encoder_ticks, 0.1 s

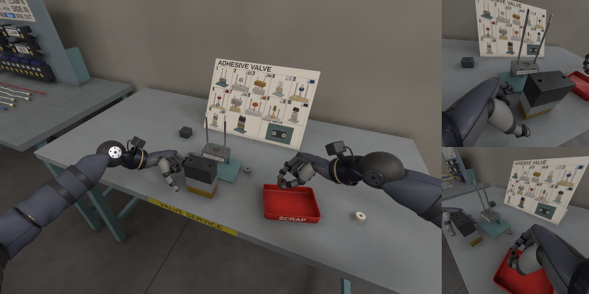R joints 70 44 -76 102 -101 41 -130, 554 -33 101, -20 60 -77, 95 32 0, 8, tips 15 31 124, 15 63 125, 7 45 63, -10 42 56, -22 42 51. L joints 22 55 -21 95 94 -53 14, 546 263 38, -9 -70 -70, -99 12 0, 59, tips 15 4 125, 15 -98 126, 6 -43 74, -10 -40 66, -22 -39 60. Torso joints 612. Base. Head 16 39. Camera 132 23 534, 75 22 -63, 28 -96 0
2842,2548,1189,3210,897,2517,568,8,15,31,124,15,63,125,7,45,63,-10,42,56,-22,42,51,2296,2677,1810,3127,3122,1450,2211,59,15,4,125,15,-98,126,6,-43,74,-10,-40,66,-22,-39,60,612,0,0,2048,2231,2492

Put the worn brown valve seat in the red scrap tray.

2807,2561,1176,3208,878,2491,547,0,16,43,120,17,51,121,7,45,63,-11,42,56,-21,41,51,2296,2676,1810,3125,3122,1450,2209,59,15,4,125,15,-98,126,6,-43,74,-10,-40,66,-21,-39,59,612,0,0,2048,2232,2492
